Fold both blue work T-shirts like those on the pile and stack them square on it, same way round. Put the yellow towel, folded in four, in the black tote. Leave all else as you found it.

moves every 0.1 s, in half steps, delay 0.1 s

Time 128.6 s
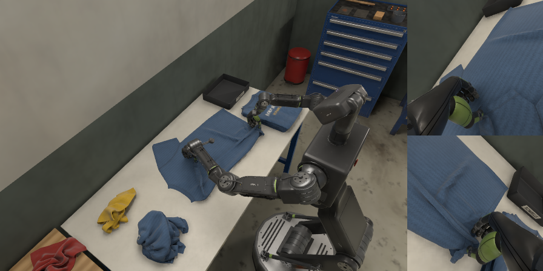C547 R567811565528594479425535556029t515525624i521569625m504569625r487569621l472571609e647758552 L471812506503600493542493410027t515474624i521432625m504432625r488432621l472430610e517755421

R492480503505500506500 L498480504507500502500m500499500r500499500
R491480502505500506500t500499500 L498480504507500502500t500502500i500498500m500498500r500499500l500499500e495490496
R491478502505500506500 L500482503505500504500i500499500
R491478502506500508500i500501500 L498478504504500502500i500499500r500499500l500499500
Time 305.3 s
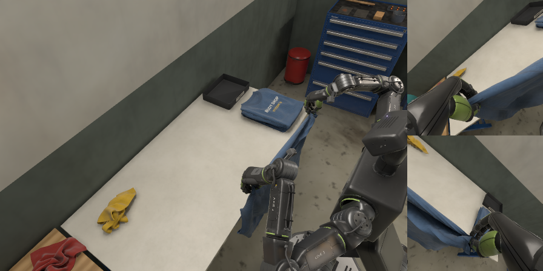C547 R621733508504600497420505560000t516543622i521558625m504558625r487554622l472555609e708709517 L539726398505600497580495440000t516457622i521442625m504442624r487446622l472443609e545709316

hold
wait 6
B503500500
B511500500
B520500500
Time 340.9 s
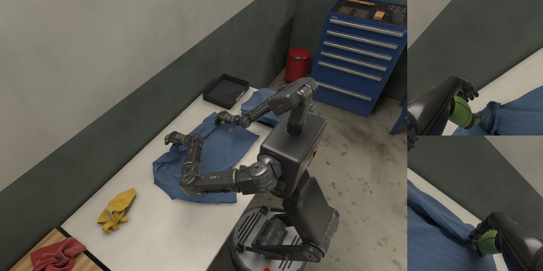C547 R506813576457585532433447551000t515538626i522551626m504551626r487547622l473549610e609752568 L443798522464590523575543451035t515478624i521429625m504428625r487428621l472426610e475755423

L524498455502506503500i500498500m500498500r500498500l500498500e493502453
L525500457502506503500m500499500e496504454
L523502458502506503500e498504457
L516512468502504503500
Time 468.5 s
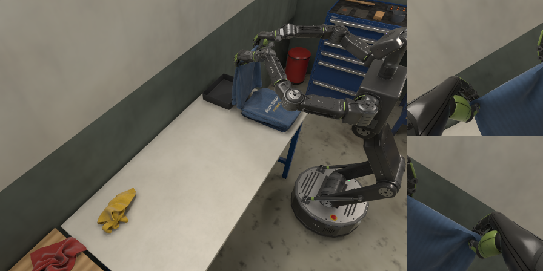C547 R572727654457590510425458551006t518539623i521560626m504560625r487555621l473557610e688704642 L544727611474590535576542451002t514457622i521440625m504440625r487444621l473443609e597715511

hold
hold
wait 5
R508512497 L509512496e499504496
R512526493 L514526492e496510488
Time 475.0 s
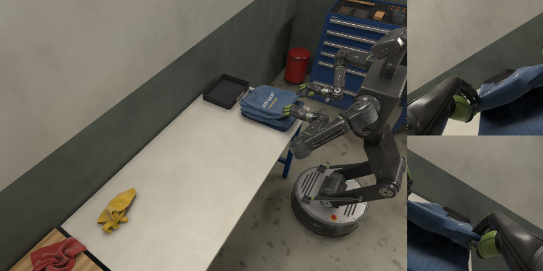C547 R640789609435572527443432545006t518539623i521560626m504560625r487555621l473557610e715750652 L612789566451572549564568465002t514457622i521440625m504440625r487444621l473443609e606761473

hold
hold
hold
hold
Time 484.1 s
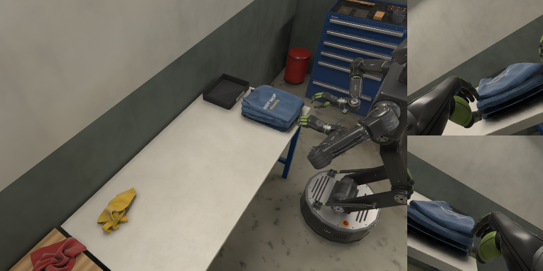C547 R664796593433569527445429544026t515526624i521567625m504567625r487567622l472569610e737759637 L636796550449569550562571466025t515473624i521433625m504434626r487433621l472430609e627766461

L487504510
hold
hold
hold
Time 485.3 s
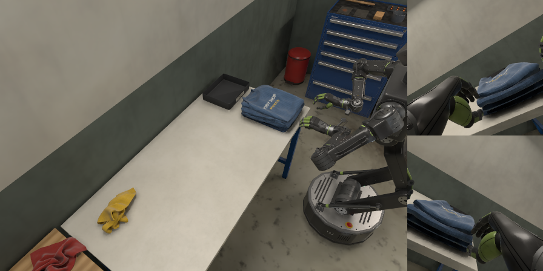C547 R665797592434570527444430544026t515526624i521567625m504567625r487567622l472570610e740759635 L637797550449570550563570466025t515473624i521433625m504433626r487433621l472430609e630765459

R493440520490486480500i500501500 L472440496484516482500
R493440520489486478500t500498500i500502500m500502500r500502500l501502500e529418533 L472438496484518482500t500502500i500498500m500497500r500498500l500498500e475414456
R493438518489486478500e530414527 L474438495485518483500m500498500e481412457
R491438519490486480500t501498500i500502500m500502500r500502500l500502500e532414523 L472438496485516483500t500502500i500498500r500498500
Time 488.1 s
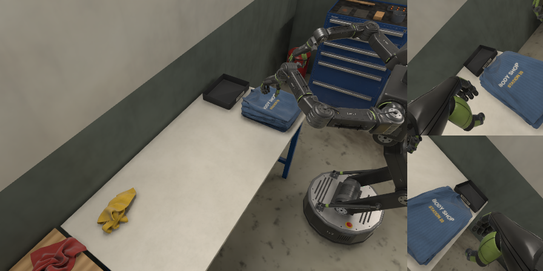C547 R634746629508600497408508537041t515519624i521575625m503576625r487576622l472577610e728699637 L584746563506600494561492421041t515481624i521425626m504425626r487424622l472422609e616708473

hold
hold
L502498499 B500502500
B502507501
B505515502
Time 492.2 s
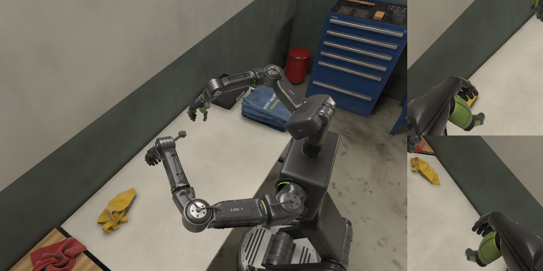C547 R478746515508600498403508524041t515519624i521575625m503576625r487576622l472577610e570699536 L439746442506600494572492431041t515481624i521425626m504425626r487424622l472422609e482708358

B539557509
B537555509
B536552509
B534549508
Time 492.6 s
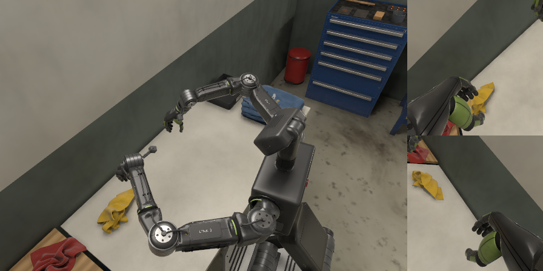C547 R449746496508600499403509521041t515519624i521575625m503576625r487576622l472577610e541699520 L412746423506600495574492433041t515481624i521425626m504425626r487424622l472422609e458708340

B531545507
B527540506
B523533506
B519527505
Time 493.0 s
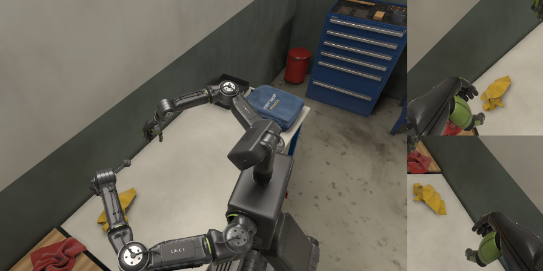C547 R426746481509600499402509519041t515519624i521575625m503576625r487576622l472577610e518699508 L390746407507600495575492434041t515481624i521425626m504425626r487424622l472422609e439708325

B515521504
B511515502
B506508501
hold
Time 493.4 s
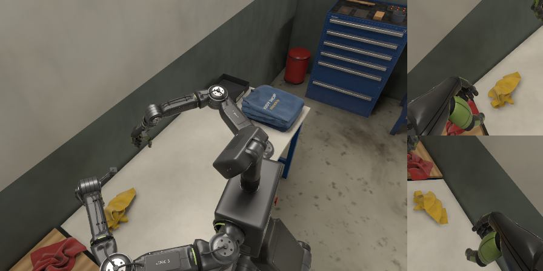C547 R415746474508600499402508518041t515519624i521575625m503576625r487576622l472577610e507699501 L380746399507600495576492435041t515481624i521425626m504425626r487424622l472422609e430708318

hold
R506498501
hold
hold
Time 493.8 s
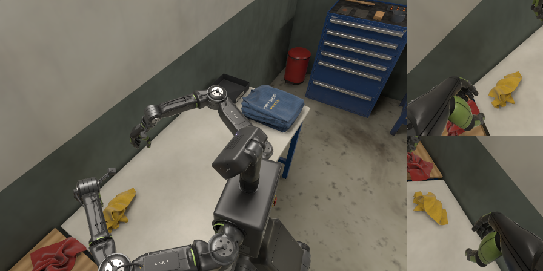C547 R415746474508600499402508518041t515519624i521575625m503576625r487576622l472577610e506699501 L380746399506600495576492435041t515481624i521425626m504425626r487424622l472422609e429708318

R491514492500494500500t500501500 L504510495506488501500i500501500
R486526488500488503500r500499500 L509520496514476502500t500499500m500501500r500501500l500501500
R483532487500488503500i500499500m501499500 L512524493517472503500
R483530487501488504500m501500500 L512524493515472504500i500501500r500502500l500502500
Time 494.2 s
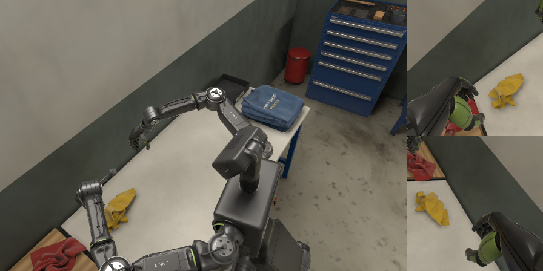C547 R413749472508600499401508513041t515519624i521575625m503576625r487576622l472577610e504701500 L380748399506600500581495442041t515481624i521426626m504425626r487425622l472423609e430709315

R482532486501486504500t500505500i500497500m500499500 L511524492515470504500t500495499i500504499m500502499
R482532486500486503500t500500501i499500500l500499500 L511524494515470504500t500499500i500501500m500501500
R482534486500486503500t500505500i500497500m500498500 L511524494515472504500t500495500i500503500m500502500l500501500
R482532486500486503500t500499500i500499500m501500500r500499500 L511524494517472503500t500502500i500499500m501500500r500501500l500501500
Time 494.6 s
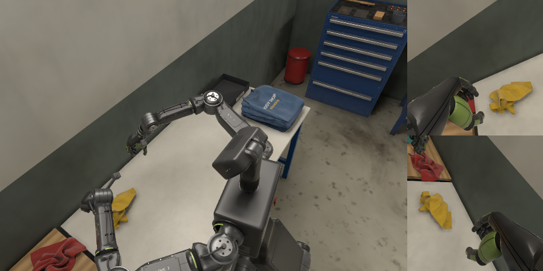C547 R409757470506600500400506504037t515522624i521573625m504575625r487575622l472577610e501706499 L382754398502599513592503461035t515478624i521428625m504427625r487426622l472424609e431713309

R483532487500486503500t500499500i501500500m500499500 L512524493517472503500t500496500i500503500m500502500
R483532487500486503500t500498500i500501500m500499500l500499500 L514524495515470504500t500501500i500501500m500501500r500502500l500501500e501512494
R483532487501488504500 L512526496515470504500i500501500l500501500
R482532486499488506500t500501500m500501500r500499500 L512524496515472504500t500501500l500502500
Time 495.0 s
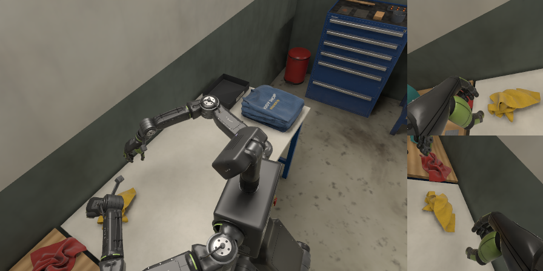C547 R404764467504600500400504493037t515521624i521573625m504574625r487574622l472576610e497711498 L384760397495597524598509482032t515476624i521430625m504428625r487427622l472425609e432716306

R483534487498486504500t500501500m500499500 L511526494517472503500m500501500
R483532487500486503500m499500500l501499500 L511524494517470503500t500501500r500501500
R482532486500486503500i500499500m500498500 L514524495515470504500t500496500i500502500m500502500
R482530486500488503500m500499500e483518483 L513524498514472502500t500499500i500501500r500501500l500501500
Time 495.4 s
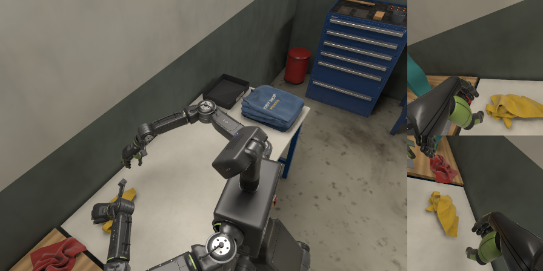C547 R400772464502600500401502483036t515522624i521573625m504573625r487573622l472575610e494716496 L386765396487593534599512505033t515477624i521429625m504429625r487429622l472427609e432721305

R483530487500488503500 L510526500514472502500t500496500i500502500r500501500e493518515
R484528489501486504500t500501500r500499500 L506526505515474504500t500501500i500499500r500501500l500502500
R487528490498486504500t500501500 L505524506515474504500t500496499i500502499m500502499r500501500l500501500
R484524489498486504500t500500499 L505522506515472504500t500501500i500499500m500501500r500501500l500501500
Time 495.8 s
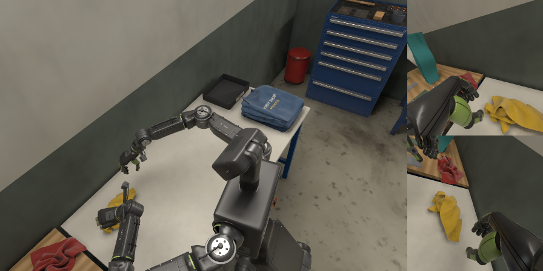C547 R396779461500600500404500474035t515522624i521572625m504572625r487573622l473575610e490722492 L387771397477589540595513527029t515474624i521431625m504430625r487430621l472428609e431726308

R484528489500488503500t500499500 L505524506514474502500t500496500i500503500m500502500r500501500
R484528489500488503500t500499500 L505524506514474502500t500501501i500501501r500501500l500501500
R484526489498486504500 L505524506515474504500t500497500i500501500r500501500
R486526488498486504500t500501500e478524474 L505524506515472504500t500502500r500501500l500502500
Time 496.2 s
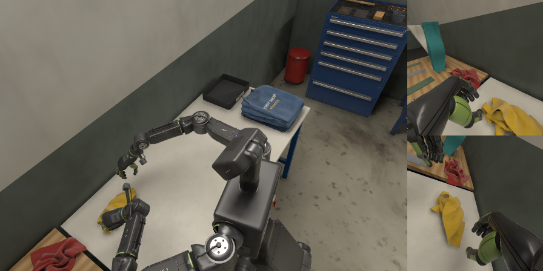C547 R392785459498600499407498464035t515522624i521572625m504572625r487572622l473575610e487728489 L387776398467583544588511547025t515473624i521433625m504432625r487431621l472429609e429731313

R486526488500488503500 L505524506514472502500t500501500i500501500r500501500
R486526488500488503500l500499500 L505524506514474502500t500501500i500499500r500501500
R486530488500486503500t500505499i500497500m500499500 L504528505512474503500t500495500i500502500m500501500r500501500
R484524489498486504500t500501500i500499500 L505524506514474505500t500498500r500501500l500501500
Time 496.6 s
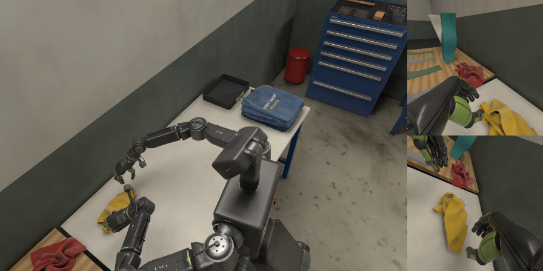C547 R388792456496600498411496455035t515522624i521572625m504572625r487572622l473574610e484733483 L387782400456578545576506564026t515474624i521433625m504433625r487432621l472431609e429737319

R484524489498488504500t500499500 L506524508515474504500t500496500i500503500r500501500
R486528491500488503500 L504524509515474504500t500501500i500501500m500501500
R492534493 L491528514508484501500e509540528
R500540497 L479532518e512544523
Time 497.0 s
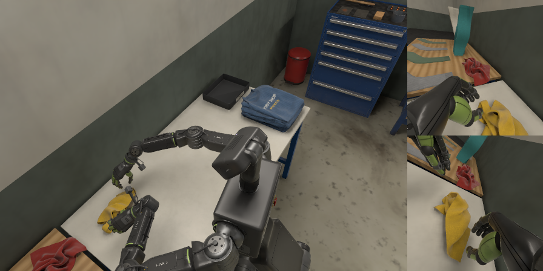C547 R384798454495600497416493447033t515523624i521571625m504571625r487572622l473574610e480739475 L387787401445571543562501579021t515470624i521435625m504434625r487433621l472431609e429744326

R504544499 L473534520e514544522
R504540499 L475532521e514540522
R504522499 L487518512
R504504499 L498504504
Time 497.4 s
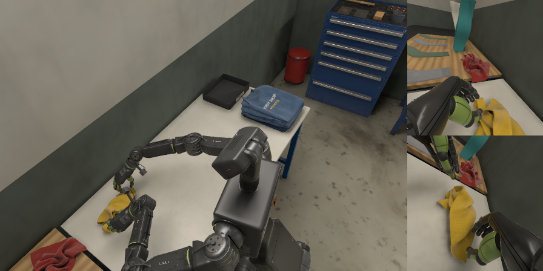C547 R383808454495600496416494446033t515522624i521571625m504571625r487572622l473574610e478744470 L381795405444571542560500580022t515472624i521435625m504434625r487433621l472431609e432753331

hold
hold
hold
hold
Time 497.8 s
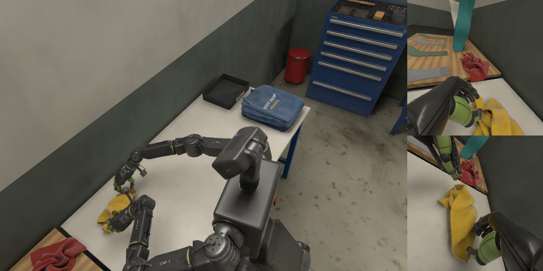C547 R383808454494600497416494446033t515522624i521571625m504571625r487572622l473574610e478744469 L381796406444571543560500580022t515472624i521435625m504434625r487433621l472431609e432754331

R504496499
R506494498
hold
hold
hold
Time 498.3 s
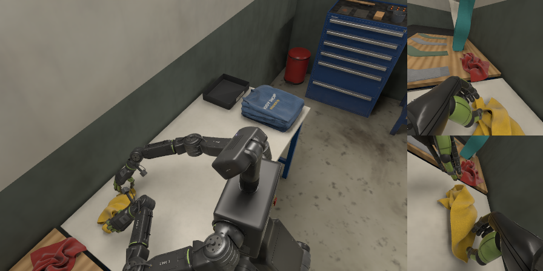C547 R384808454494600497416494446033t515522624i521571625m504571625r487572622l473574610e478744470 L381796406444571543560500580022t515472624i521435625m504434625r487433621l472432609e432754331

R506502501 L496504505
R507510502498498501500 L490512510e508518514
R507514502 L490516513e510524517
R505514504 L490516513e510520517
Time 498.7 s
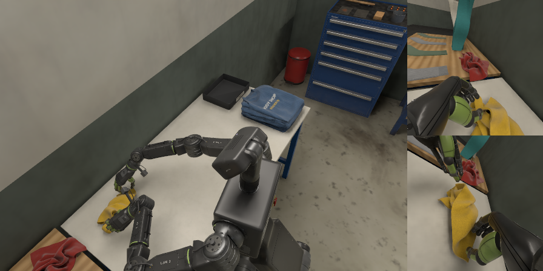C547 R384810454494600496416493445034t515522624i521571625m504571625r487572622l473574610e478745469 L379798407444571543560500580022t515472624i521435625m504434625r487433621l472431609e433756333

R505512504 L488514511500500503500
R507512502 L488514511
R507514502 L490516510
R507512502 L490514510
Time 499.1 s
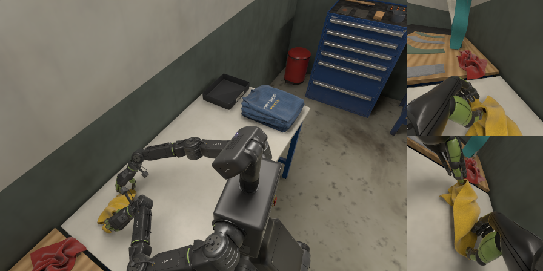C547 R384813455494600496417493445034t515522624i521571625m504571625r487572622l473574610e478747467 L376801410443571542560500580022t515472624i521435625m504434625r487433621l472432609e434759336

hold
hold
hold
hold
hold
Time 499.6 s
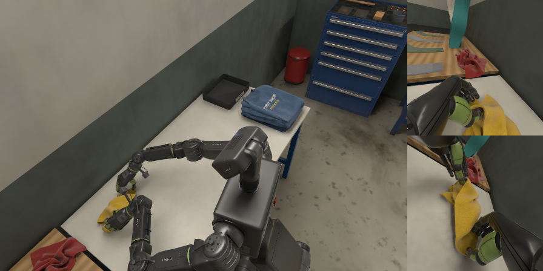C547 R384815455494600496417493445034t515522624i521571625m504571625r487572622l473574610e478748465 L375803411443571543560500580022t515472624i521435625m504434625r487433621l472431609e435759338

hold
Lt500499500r500506500l501506500
Lt501494499i500503500m500502500
Lt500499500i500501500m500501500
Lt500494498i500503499m500502499r500502500l500502500
Lt500501500i500501500m500501500r500502500l500502500
Lt500495499i500503499m500502499
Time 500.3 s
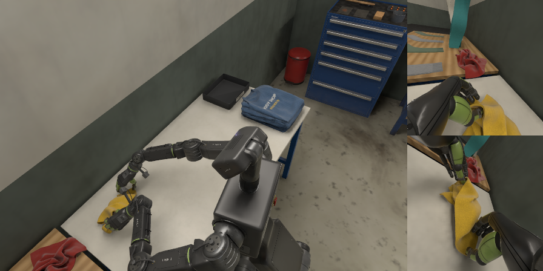C547 R384815455494600496417493445034t515522624i521571625m504571625r487572622l473574610e478748465 L375803411443571542560500580016t515467623i521437625m504436625r487439621l473438609e435759338

Lt501492498i500505499m500503499
Lt500504501i500498500m500499500r500497500l500497500
Lt500502501i500499501m500500501r500501500l500501500
Lt500498500i500501500m500501500
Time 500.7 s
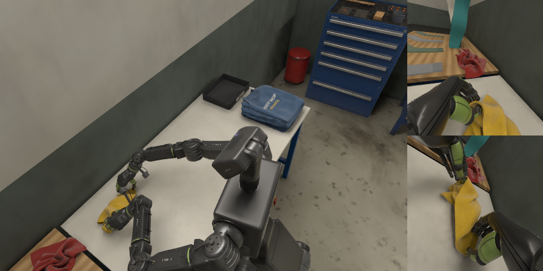C547 R384815455494600496417493445034t515522624i521571625m504571625r487572622l473574610e478748465 L375803411443571542560500580012t516465623i521439624m504437624r487439621l473438609e435759338

Lt501489497i500506499m500503499
Ri501499500 Lt501489497i500506498m500504499r500502500l500502500
Lt499504502i500498501m500499501l500501500
Lt499501501i500499501m500500501
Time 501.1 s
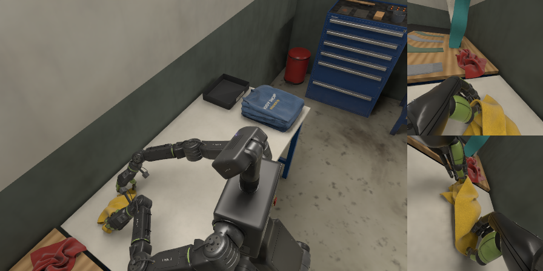C547 R384815455494600496417493445034t515522624i521571625m504571625r487572622l473574610e478748465 L375803411443571542560500580003t516459622i521442624m504440624r487442621l473440609e435759338

Ri500499500 Lt500495499i499503500m500501500r500501500l500501500
L503498500t501490497i499506498m500504499r500502500l500502500
Ri499499500 Lt501491497i500506498
Lm500503499r500502500l500502500
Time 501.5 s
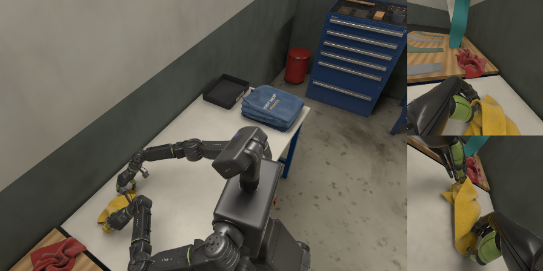C547 R384815455494600496417493445034t515522624i522571625m504571625r487572622l473574610e478748465 L375803411443571543560500580002t516458622i520442625m504441624r487444621l473442609e435759338

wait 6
Ri500501500
Ri500501500
hold
hold
R504498499i500499500
R504500499
hold
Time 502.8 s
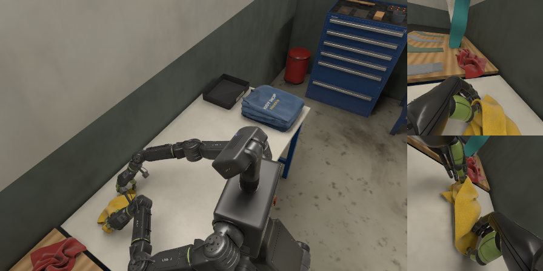C547 R384815456494600496417493445034t515522624i521571625m504571625r487572622l473574610e477747465 L375803411443571542560500580001t516458622i521442625m504442624r487445621l472443609e435760338

R506500498
R506500498
R506500498
R506500498
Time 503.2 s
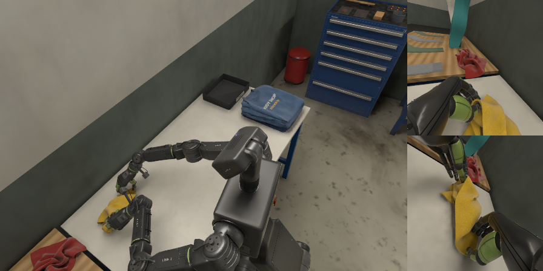C547 R384816455494600496417493445034t515522624i521571625m504571625r487572622l473574610e477748464 L375803411443571542560500580001t516458622i521442625m504442624r487445621l472443609e435760338

hold
R506500498
hold
R507500500
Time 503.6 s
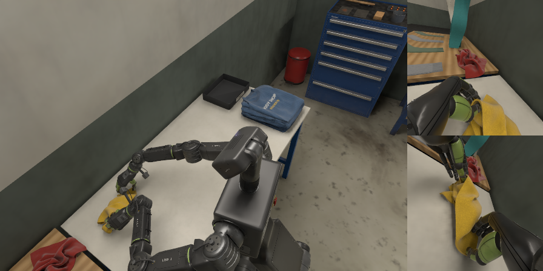C547 R384816455494600496416493445033t515522624i521571625m504571625r487572622l473574610e477748463 L375803411443571542560500580001t516458622i521442625m504442624r487445621l472443609e435760338

R507502500
hold
hold
hold
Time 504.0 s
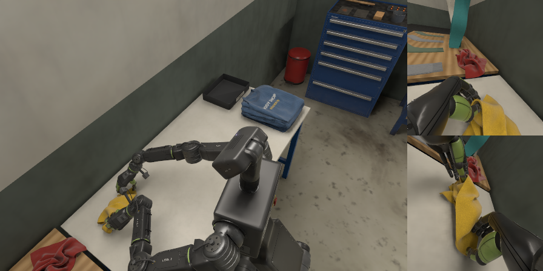C547 R384816455494600496417492445033t515522624i521571625m504571625r487572622l473574610e477748462 L375803411443571542560500580001t516458622i521442625m504442624r487445621l472443609e435760338

R506500498t500502500i500498500r500494500l500494500
R503500498t501509499i500495499m500498500
Rt501514497i500492498m500496499
R505500496t501515496i500492498m500495499r500497500l500497500
R505500496i500493499m500496499r500497500l500497500
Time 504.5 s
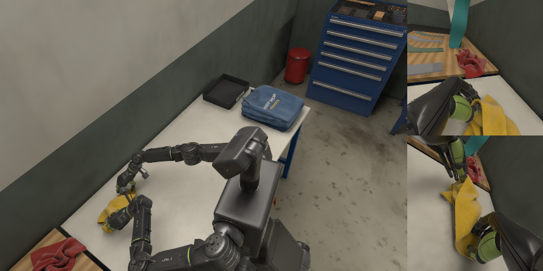C547 R384816455494600496417492445024t516529623i521568625m504569625r487567622l473568610e475747459 L375803411443571543560500580001t516458622i521442625m504442624r487445621l472443609e435760338

Rt500506499i500495500m500497500r500497500
R507496500500500500500t499490503i500504501m500502501
Rt499496503i500501501m500500501r500498500l500498500
Rt500503500i500497499m500498500r500498500
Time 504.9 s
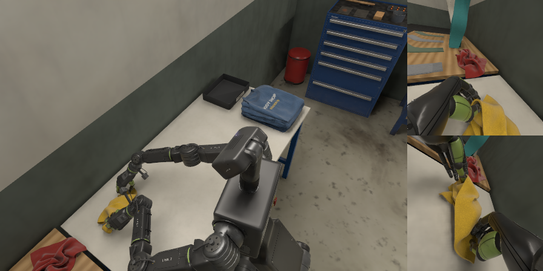C547 R383816455494600496416492446011t516538621i521563624m504565624r487563622l473565610e475747457 L375803411443571543560500580001t516458622i521442625m504442624r487445621l472443609e435760338

Rt501511497i500494499m500496499
Rt501511497i500494499m500496499r500498500l500498500
Rt499490503i500503502m500501501r500504500l500503500
Ri500506502
